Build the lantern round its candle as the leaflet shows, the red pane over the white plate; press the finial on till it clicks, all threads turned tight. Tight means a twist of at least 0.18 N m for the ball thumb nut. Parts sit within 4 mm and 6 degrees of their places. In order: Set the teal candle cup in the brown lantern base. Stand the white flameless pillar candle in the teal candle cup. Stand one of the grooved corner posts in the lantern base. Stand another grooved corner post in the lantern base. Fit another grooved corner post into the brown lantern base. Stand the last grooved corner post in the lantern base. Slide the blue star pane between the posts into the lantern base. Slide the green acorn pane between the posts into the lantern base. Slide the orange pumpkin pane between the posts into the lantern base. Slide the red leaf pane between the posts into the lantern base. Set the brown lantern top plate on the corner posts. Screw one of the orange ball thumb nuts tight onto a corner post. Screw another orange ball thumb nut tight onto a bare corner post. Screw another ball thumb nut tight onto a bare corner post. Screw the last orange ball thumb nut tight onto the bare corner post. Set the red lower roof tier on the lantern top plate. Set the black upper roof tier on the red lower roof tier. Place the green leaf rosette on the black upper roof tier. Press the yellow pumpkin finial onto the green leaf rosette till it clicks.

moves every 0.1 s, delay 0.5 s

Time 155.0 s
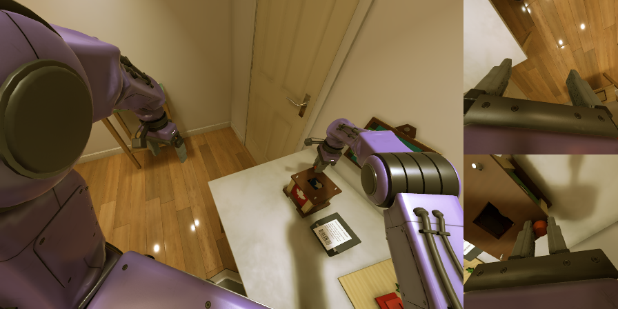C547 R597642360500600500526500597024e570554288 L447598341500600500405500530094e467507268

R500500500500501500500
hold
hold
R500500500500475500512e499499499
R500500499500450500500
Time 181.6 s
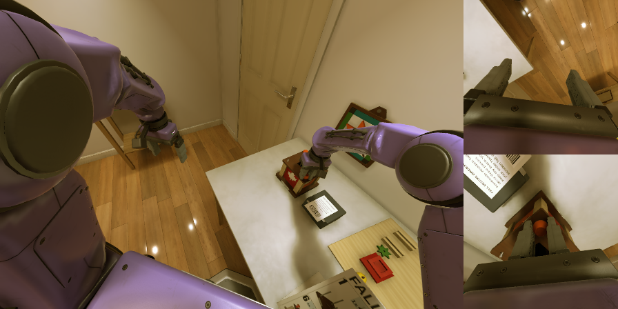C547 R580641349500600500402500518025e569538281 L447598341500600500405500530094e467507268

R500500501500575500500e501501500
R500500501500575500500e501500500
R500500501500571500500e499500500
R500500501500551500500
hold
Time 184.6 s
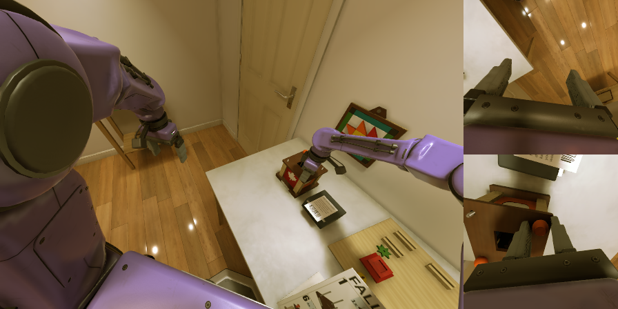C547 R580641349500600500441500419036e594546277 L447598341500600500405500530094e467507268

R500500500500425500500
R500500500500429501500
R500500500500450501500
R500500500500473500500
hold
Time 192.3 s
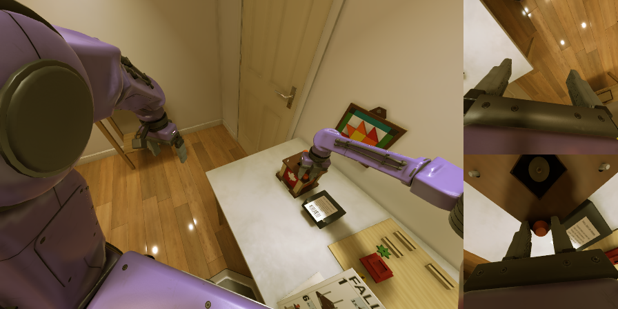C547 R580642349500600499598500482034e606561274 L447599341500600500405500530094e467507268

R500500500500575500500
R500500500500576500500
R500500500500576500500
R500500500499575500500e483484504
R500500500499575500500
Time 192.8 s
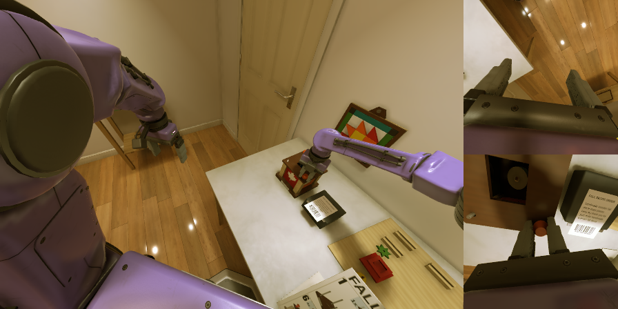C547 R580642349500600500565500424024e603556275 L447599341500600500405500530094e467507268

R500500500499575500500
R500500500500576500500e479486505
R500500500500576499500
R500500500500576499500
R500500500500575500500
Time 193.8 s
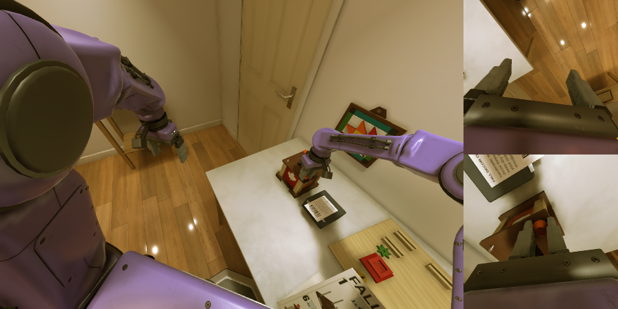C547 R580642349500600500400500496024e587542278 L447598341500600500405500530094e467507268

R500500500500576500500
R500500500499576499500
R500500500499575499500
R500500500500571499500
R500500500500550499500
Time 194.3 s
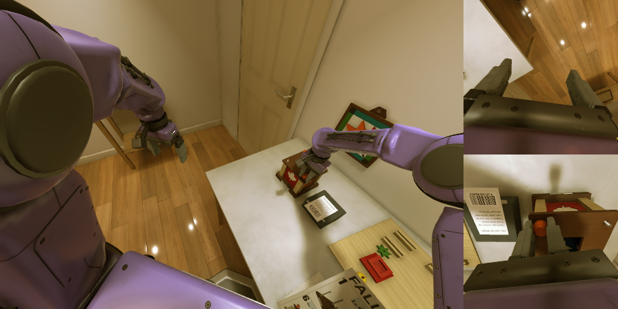C547 R580642349500600500452500588023e576539280 L447598341500600500405500530094e467507268

R500500500500527500500
hold
hold
hold
R500500500500475500513
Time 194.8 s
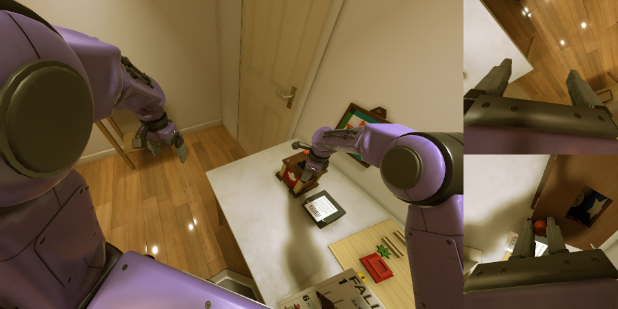C547 R580642349500600500557500582023e565539282 L447598341500600500405500530094e467507268

R500500500500450500500e519497497
R500500500500431500500
R500500500500426500500
R500500500500425500500
R500500500500425500500
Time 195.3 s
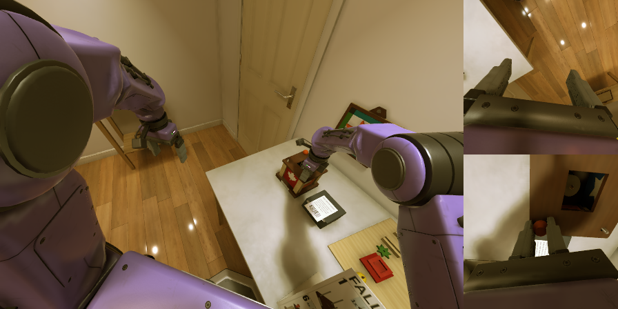C547 R580642349500600500575500566023e563539282 L447598341500600500405500530094e467507268

R500499500500424501500
R500500500500424501500
R500500500500425501500e529507494
R500500500500425500500
R500500500500425500500
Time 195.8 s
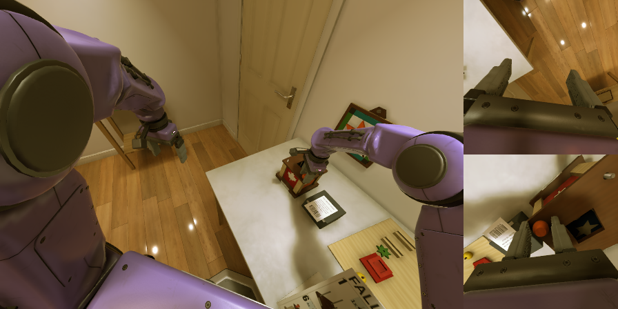C547 R580642349501600500495500600036e571538281 L447599341500600500405500530094e467507268

R500499500500425500500
R500500500500425500500e525513495
R500500500500425500500
R500500500500425500500
R501500500500425500500
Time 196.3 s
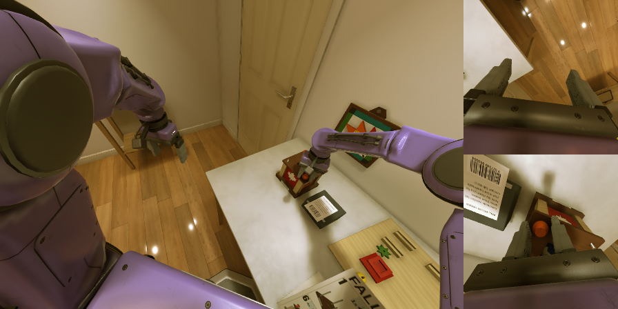C547 R580642349500600500408500539036e583540279 L447599341500600500405500530094e467507268

R500500500500425500500e521518495
R500500500500424500500
R500500500500424501500
R501500500500425501500
R500500500500425500500
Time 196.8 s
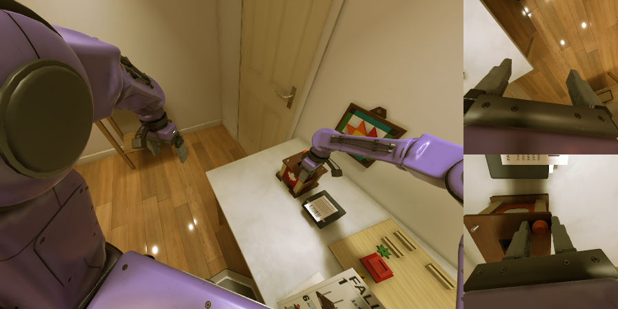C547 R580642349500600500418500443036e593546277 L447598341500600500405500530094e467507268

R500500500501425500500e514518496
R500500500501425500500
R500500500500429500500
R500500500500449500500
hold
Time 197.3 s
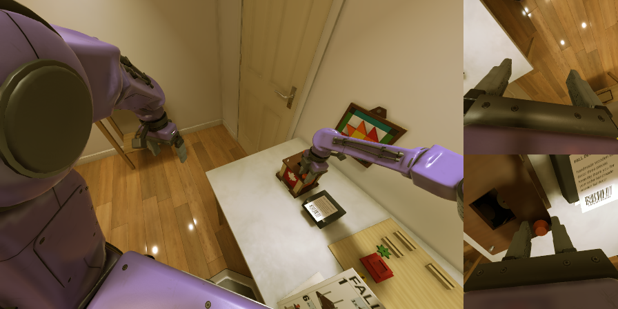C547 R580642349500600499527499404036e601553275 L447598341500600500405500530094e467507268

hold
hold
hold
R500500500500501500477
R500500500500506500500
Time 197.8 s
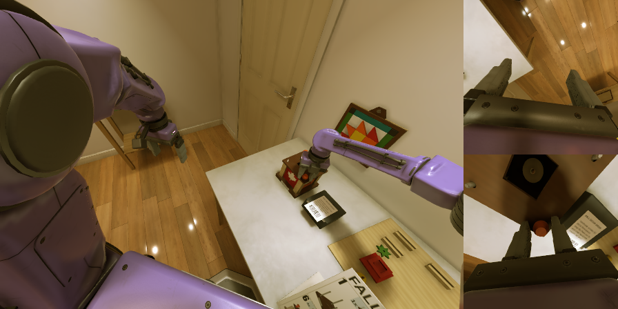C547 R580642349500600500597500474036e605560274 L447599341500600500405500530094e467507268

R500500500500526500500
R500500500500548500500e496492501
R500500500500565500500
R500500500500572500500
R500500500500575500500
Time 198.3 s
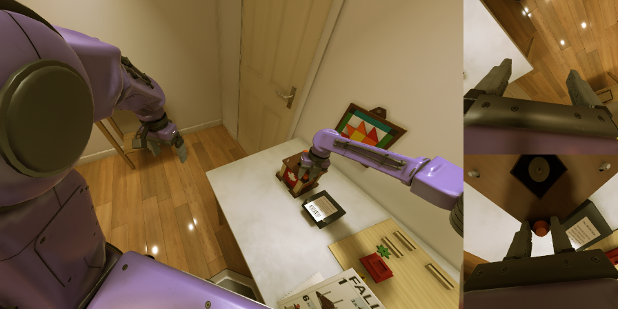C547 R580642349500600500598500481024e605560274 L447599341500600500405500530094e467507268

R500500500500575500500e487483503
R500500500500575500500
R500500500500575500500
R500500500500576500500e484484504
R500500500499576500500
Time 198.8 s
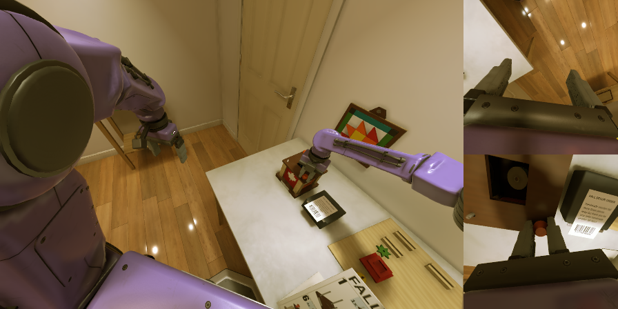C547 R580642349500600500566500425024e603556275 L447599341500600500405500530094e467507268

R500500500499576500500
R500500501499575500500
R500500501500575499500
R500500501500575499500e476488505
R500500501500576499500
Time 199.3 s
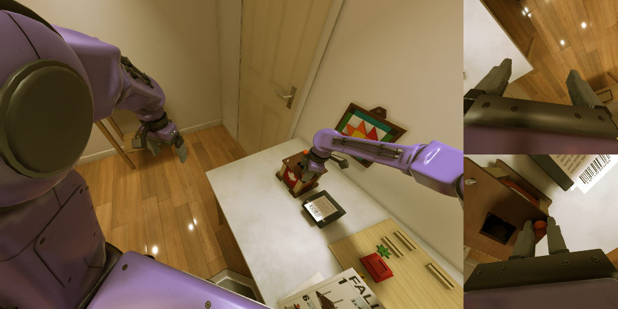C547 R580642349499600500461500408024e597548276 L447598341500600500405500530094e467507268

R500500500500576500500
R500500500500576500500
R500500500500575500500
R500500500500575499500
R500500500500575499500e475497505
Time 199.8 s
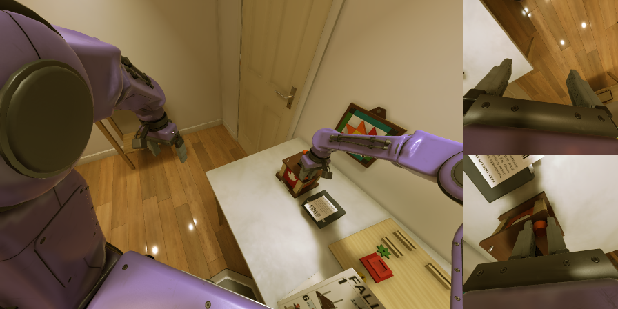C547 R580642349500600500400500495024e587542278 L447598341500600500405500530094e467507268

R500500500500575499500
R500500500500575500500
R500500500500575500500
R500500500500571500500
R500500500500551500500
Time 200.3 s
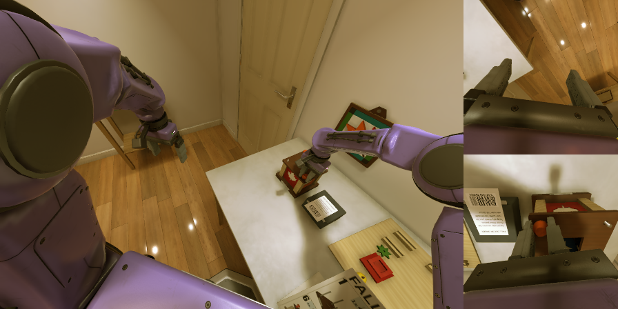C547 R580642349500600500452499588024e576538280 L447598341500600500405500530094e467507268

R500500500500527500500
hold
hold
hold
R500500500500475500512
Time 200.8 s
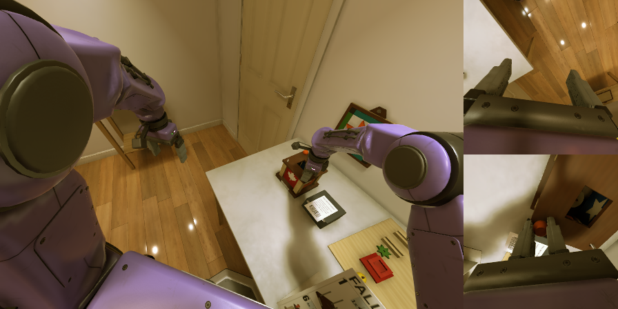C547 R580642349500600500557500582024e565538282 L447598341500600500405500530094e467507268

R500500500500450500500
R501500500500431500500
R501500500500426500500
R501500500500425500500
R500500500500425500500e528502496
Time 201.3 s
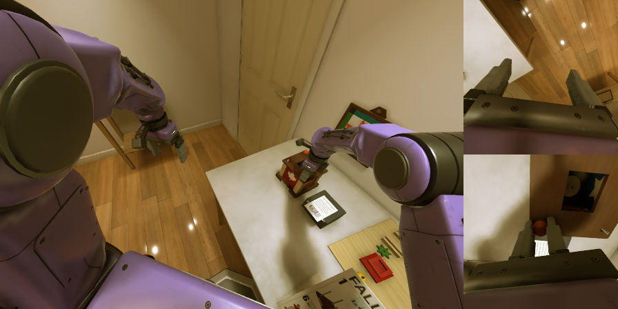C547 R580642349500600500575500566024e563539282 L447598341500600500405500530094e467507268

R500500500500425500500
R500499500500425500500
R500500500500424500500
R500500500500424500500
R500500500500425500500e528511495
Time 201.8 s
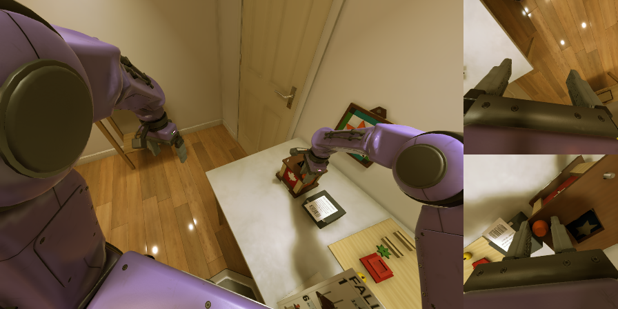C547 R580642349500600500495500600036e571538281 L447598341500600500405500530094e467507268

R500499500500425500500
R500500500500425500500
R500500500500425500500
R500500500500425500500
R500500500500425500500e522517494
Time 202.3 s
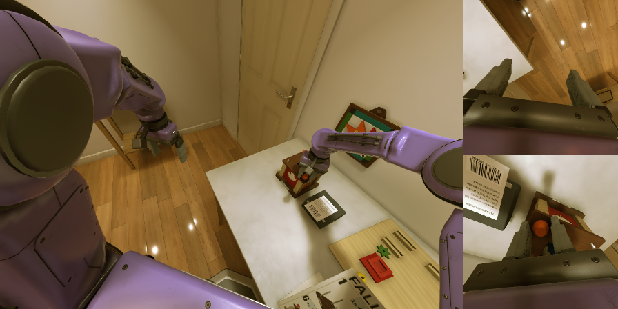C547 R580643349500600500408500539036e583540279 L447599341500600500405500530094e467507268

R500500500500425500500
R500500500500425500500
R500500500500425500500
R500500500500425500500e516518495
R500500500500424500500
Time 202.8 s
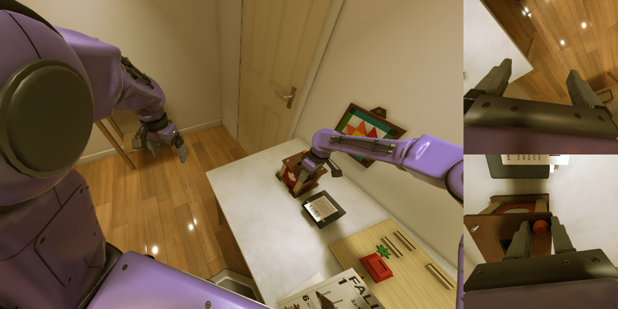C547 R580642349500600500425500434036e593546277 L447599341500600500405500530094e467507268

R500500500500424500500
R500500500500425500500
R500500500500429500500e510516496
R500500500500450500500
R500500500500473501500
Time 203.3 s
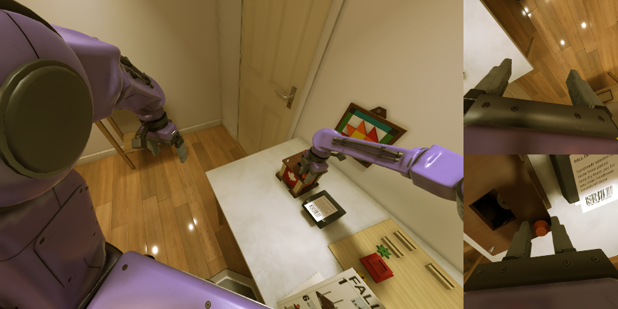C547 R580642349500600499526499404036e601553275 L447598341500600500405500530094e467507268

hold
hold
hold
hold
R500500500501502500478
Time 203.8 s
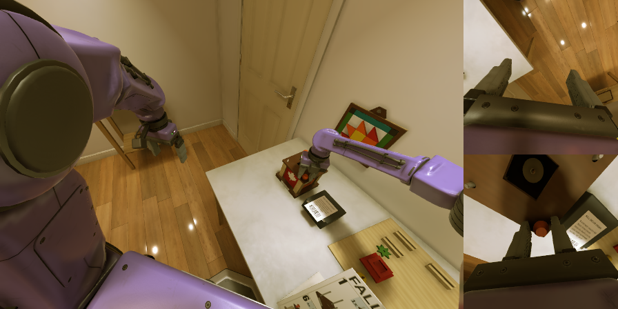C547 R580642349501600499597499474036e605560274 L447598341500600500405500530094e467507268

R500500499501507500500
R500500499500524500500
R500500499500544500500
R500500499500560500500e492486503
R500500500500567500500
R499500500499570500500
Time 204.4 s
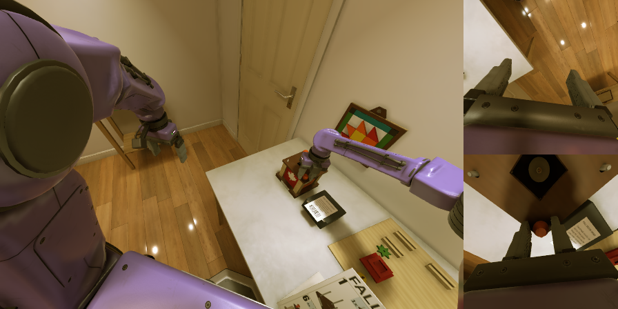C547 R580642349500600499598500482032e606561274 L447598341500600500405500530094e467507268

R499500500499570500500e488486504
R499500500499570500500
R499500500499570500500
R499500500500570500500
R499500500500571500500e484485504
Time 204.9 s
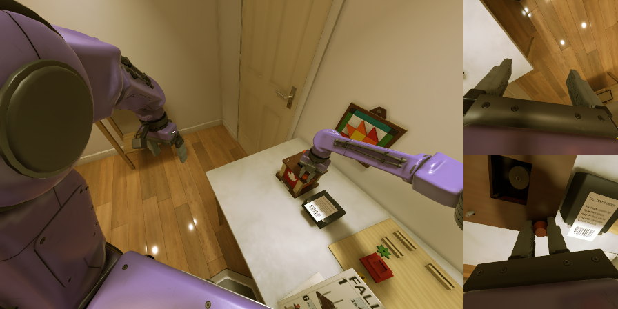C547 R580642349500600500569500428024e603556274 L447599341500600500405500530094e467507268

R499500501500571500500
R499500501500570500500
R499500501500570500500
R500500501500570500500
R500500501500570500500e479489505
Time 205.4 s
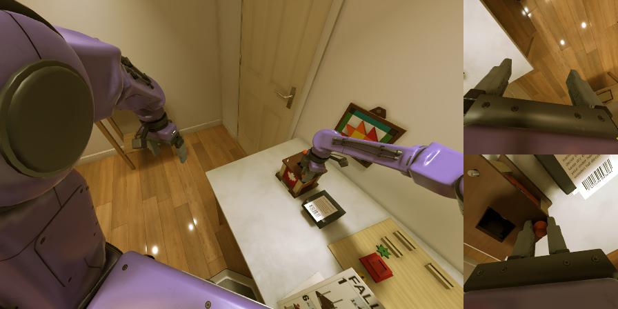C547 R580642349499600500473500404024e597550276 L447599341500600500405500530094e467507268

R500500501500570500500
R500500501500570500500
R500500501500567500500
R500499501500547499500
R501499501500525499500
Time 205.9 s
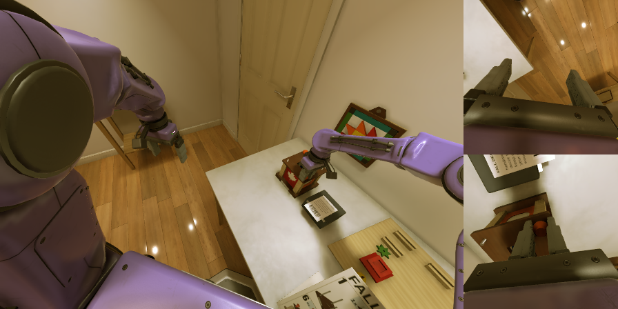C547 R580642349499600500403500475024e589543278 L447598341500600500405500530094e467507268

hold
hold
hold
R501500501500514500500
R500500501500529500500
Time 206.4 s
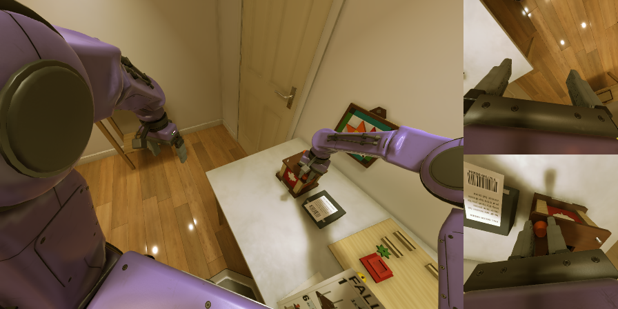C547 R580643349500600501425499566024e580539280 L447599341500600500405500530094e467507268

R501499501500540500500
R501499501500541500500e488499502
R501499501500530500500
hold
hold
